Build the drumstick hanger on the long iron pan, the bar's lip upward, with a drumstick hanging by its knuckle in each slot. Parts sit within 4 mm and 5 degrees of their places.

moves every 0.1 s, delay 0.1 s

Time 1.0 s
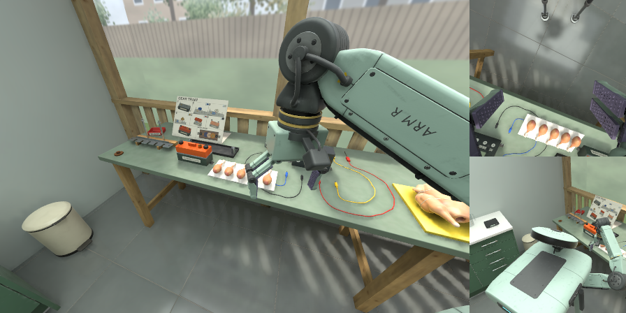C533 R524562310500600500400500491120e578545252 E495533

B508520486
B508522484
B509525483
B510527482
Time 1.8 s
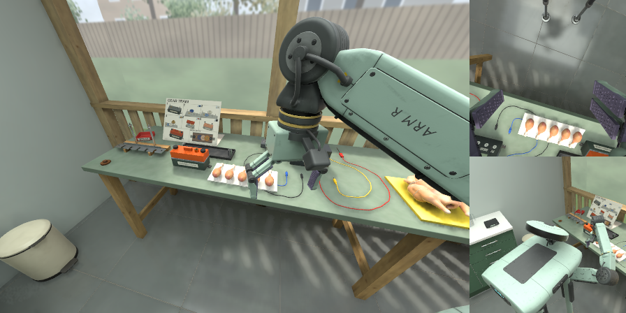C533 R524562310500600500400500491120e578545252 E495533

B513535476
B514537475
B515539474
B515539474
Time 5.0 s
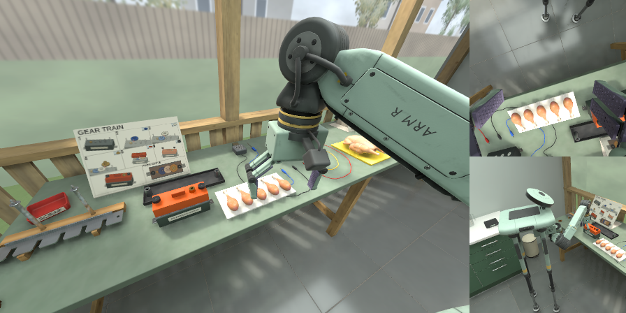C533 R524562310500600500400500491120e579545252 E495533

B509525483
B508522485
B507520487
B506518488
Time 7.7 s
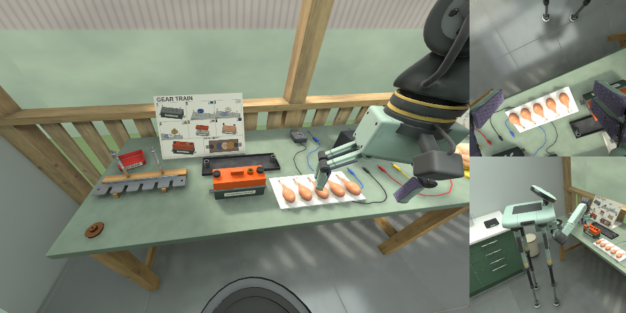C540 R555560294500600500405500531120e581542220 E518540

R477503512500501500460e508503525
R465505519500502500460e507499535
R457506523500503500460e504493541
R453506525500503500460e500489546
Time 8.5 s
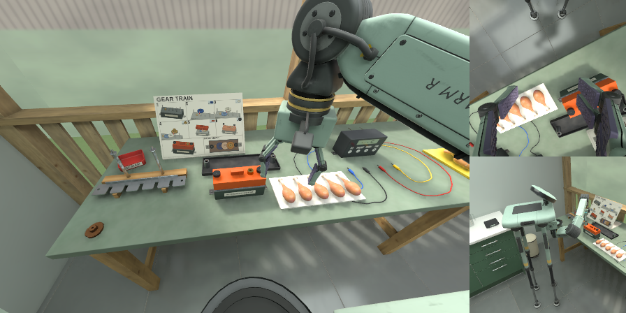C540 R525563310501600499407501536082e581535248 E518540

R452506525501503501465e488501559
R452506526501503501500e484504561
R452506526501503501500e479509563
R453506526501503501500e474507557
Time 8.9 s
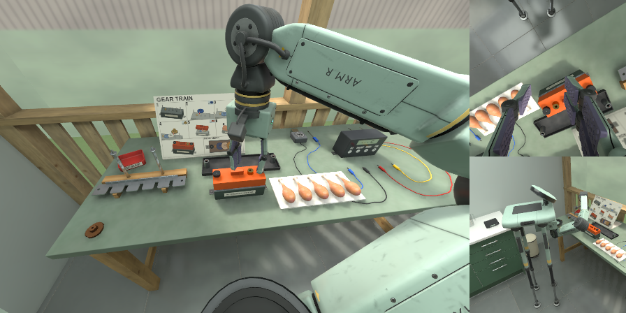C540 R502566323501600500409501541041e572534279 E518540

R452507527500503501500e469506554
R452506526e465504548
R452506526501502501500e463502541
R452506526501503500500e460506541
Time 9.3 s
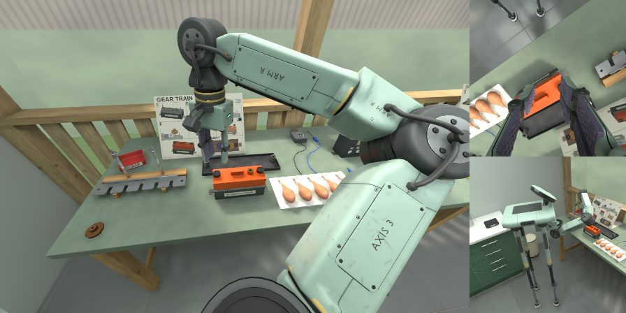C540 R483569333500600499410501544038e561535297 E518540

R453506526501503500500e459506536
R452507526501503501500
R451507526501503501500
R451506527501503501500
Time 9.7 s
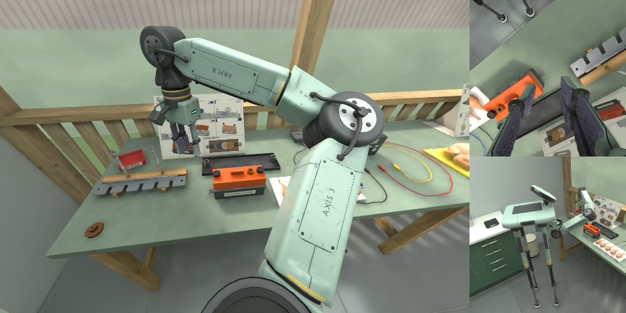C540 R463571344501600499412501548038e542536312 E518540

R453506527501503501500
R454506527501503501500
R454506526502503500500
R457506524502502500500
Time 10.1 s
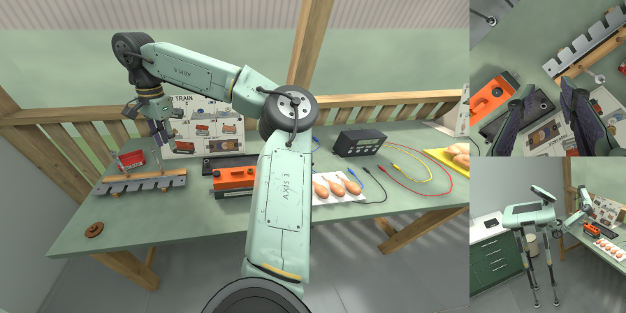C540 R441574355500600499415501552038e521537321 E518540

R463505521501502501500
R472504516501502501500
R483503511
R492501506
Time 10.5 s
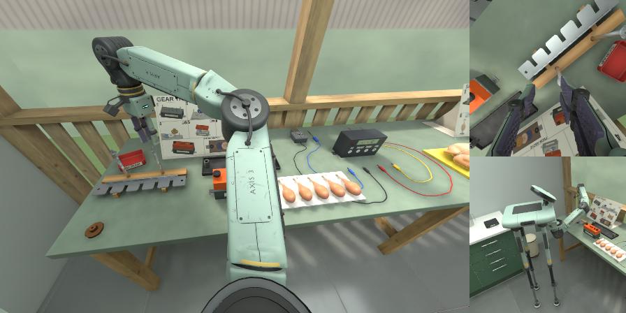C540 R425576364500600499416501555038e502540324 E518540

hold
hold
hold
R497510504
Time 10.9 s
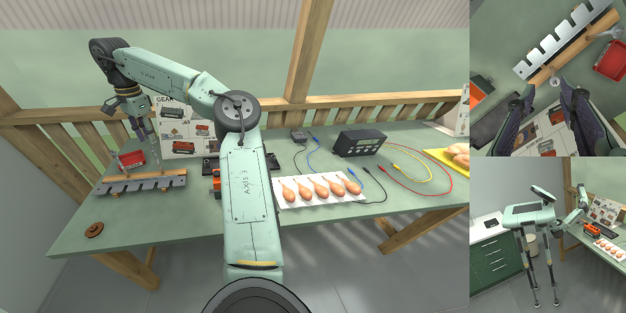C540 R423576365500600500416500555038e500540325 E518540

R495522507
R494534507
R495539505
R497540503
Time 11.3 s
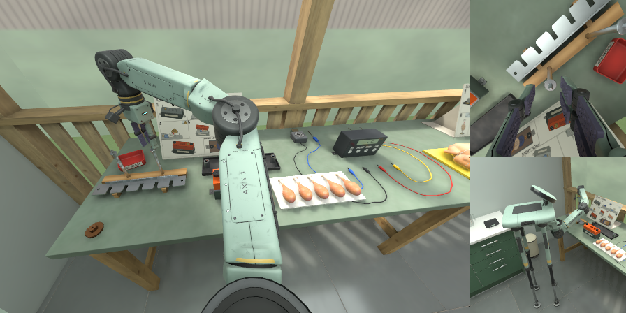C540 R421585367500600500416500555038e499544326 E518540

R500537501
R501528500
R500518500
R500509500
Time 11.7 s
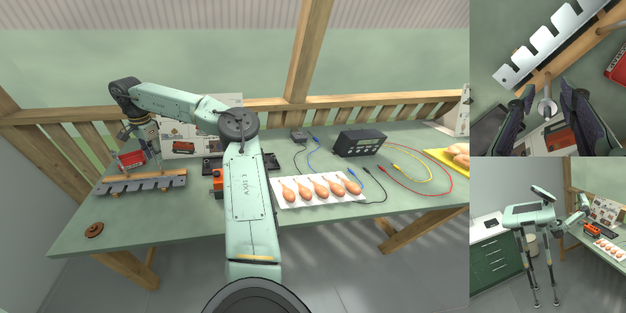C540 R420601368500600500416500555038e501552330 E518540

R500503500
hold
R500500500500500500462
hold
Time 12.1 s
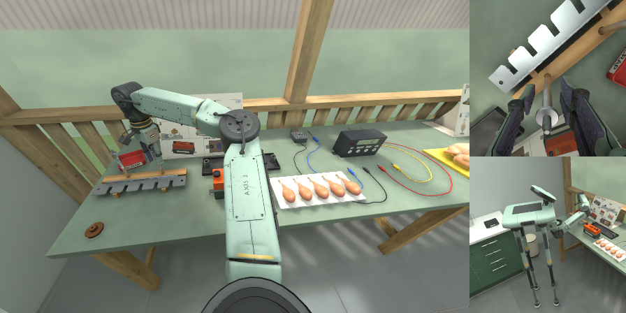C540 R420603368500600500416500555038e502552330 E518540

hold
hold
hold
hold
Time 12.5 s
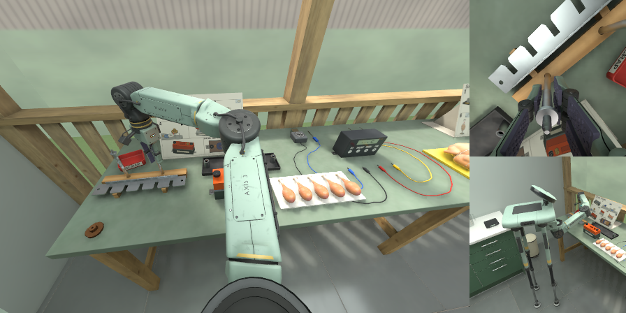C540 R420603368500600500416500555010e502552330 E518540

hold
hold
R500497500
R500487500
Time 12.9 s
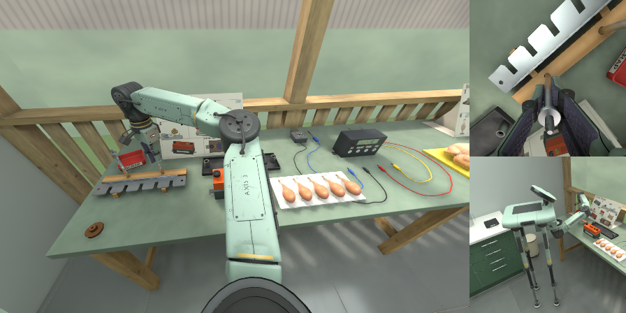C540 R420603368500600500416500555010e502552330 E518540

R500475500
R502463500
R506456501500501500500
R516461503
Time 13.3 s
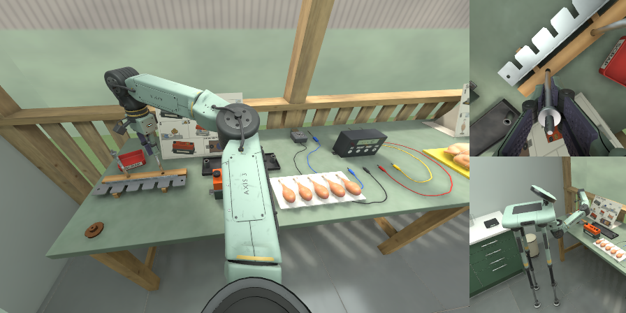C540 R422588369500600500417500555010e500546327 E518540

R527474506500501500500
R540486509500502500500
R549494510500503500500e539493495
R552498511499503500500e540496494
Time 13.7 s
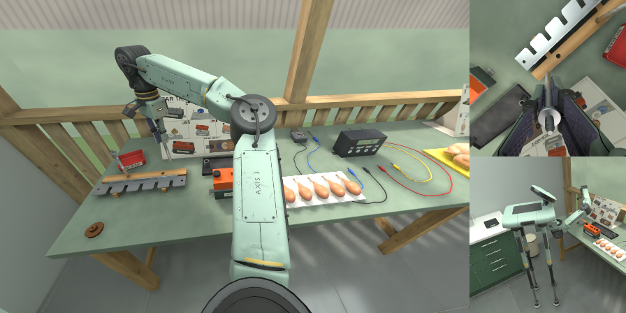C540 R438580372499600501418499558010e512542325 E518540

R554499512499503499500
R554500512500503499500
R553500511500503500500
R554500511500503500500
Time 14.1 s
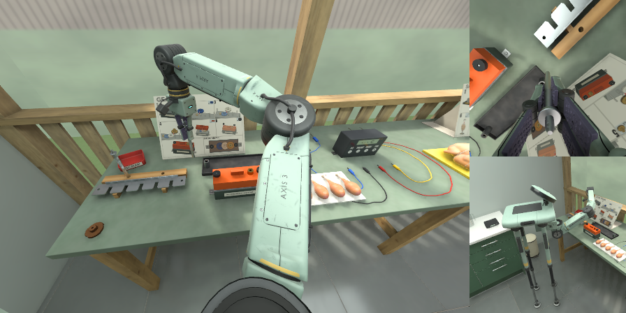C540 R461580377500600501421499561010e529542321 E518540

R553500511499503500500
R553499512499503499500
R552499512500503499500
R553500511500503500500
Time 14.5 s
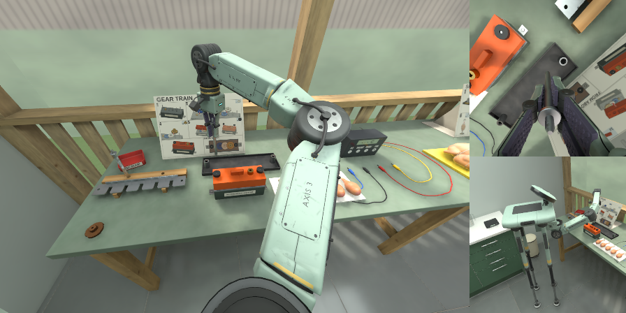C540 R485580382500600500424500565010e542543316 E518540

R553500511500503500500
R552500511500503499500
R553499512500503499500
R554499512500503500500
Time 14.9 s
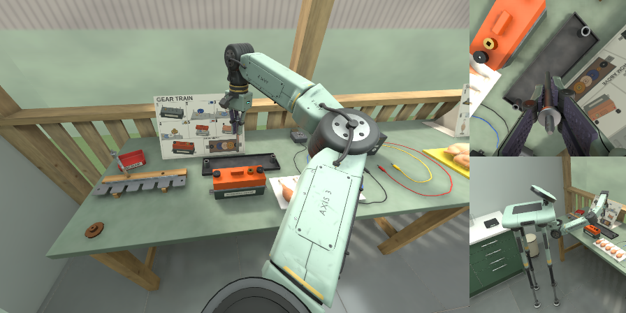C540 R505581386500600500426500568010e550545313 E518540

R554500511500503500500
R552501511501503499500
R550502511501503499500
R545507510500503500500
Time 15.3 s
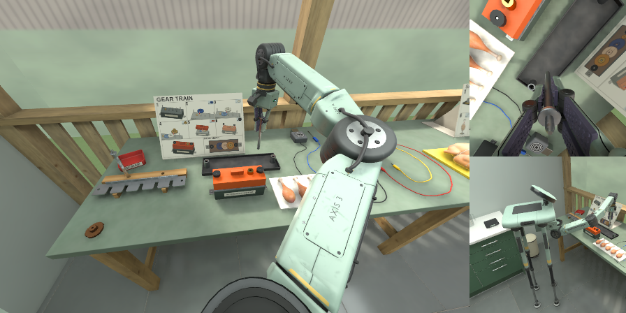C540 R532581392500600500430500572010e557547309 E518540

R537513508
R523516505500501499500
R511515502
R502509501
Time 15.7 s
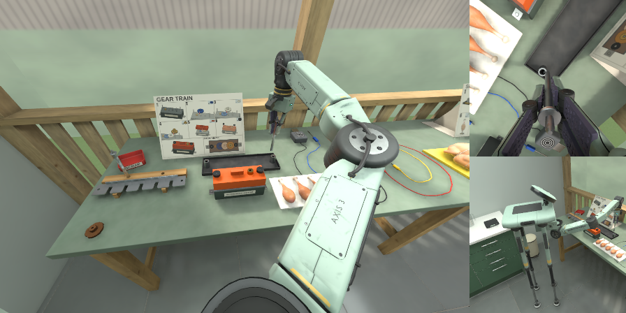C540 R542587394500600499432500573010e558550309 E518540

hold
hold
hold
hold
R504501495501500501500
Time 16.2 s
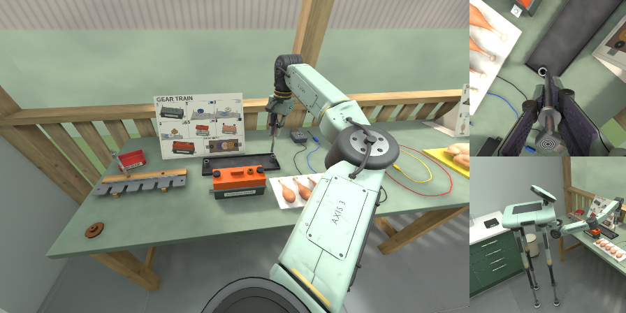C540 R543588394500600500431500573010e559551309 E518540

R509504491
R508509493501500501500
R503514497
R500520499
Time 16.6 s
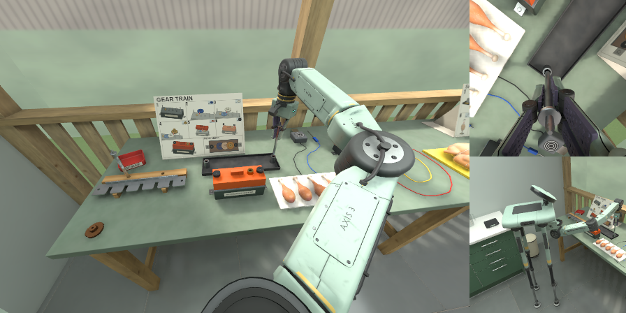C540 R545591391499600501431498573010e563552305 E518540

R500522500
R500521500
R500518500
R500510500
